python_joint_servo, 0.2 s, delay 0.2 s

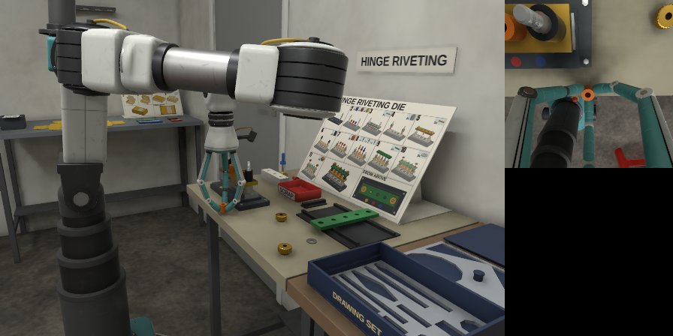R joints 90 50 -94 135 -99 87 23, 319 -126 20, 0 0 -100, -47 -88 0, 15, tips 0 -15 198, 12 6 198, -11 7 199. Torso joints 280. Base. Camera 28 -931 356, 40 88 -27, 91 -42 0
arm.servo_j([1.568, 0.878, -1.641, 2.352, -1.724, 1.517, 0.404])
arm.gripper.move(0.015)
arm.move_thumb(0.000, -0.015, 0.198)
arm.move_index(0.012, 0.006, 0.198)
arm.move_middle(-0.011, 0.007, 0.199)
torso.move(0.280)
base.move(0.000, 0.000, 0.000)

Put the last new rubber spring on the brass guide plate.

arm.servo_j([1.658, 0.786, -1.560, 2.281, -1.576, 1.582, 0.727])
arm.gripper.move(0.000)
arm.move_thumb(0.000, -0.009, 0.197)
arm.move_index(0.003, 0.002, 0.195)
arm.move_middle(-0.001, 0.001, 0.195)
